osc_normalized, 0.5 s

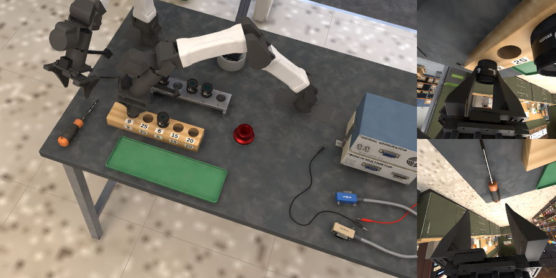R 441 -327 113, 56 -4 -83, 7 100 0, 75. L 393 -165 60, 34 -47 -81, 81 58 0, 37. Camera 1073 329 1181, -52 -18 -84, -43 90 8

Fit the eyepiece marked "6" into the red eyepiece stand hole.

[-0.049, 0.109, -0.023, 0.004, -0.007, 0.051, -0.60, -0.080, 0.138, 0.367, 0.014, 0.019, 0.039, 0.28]
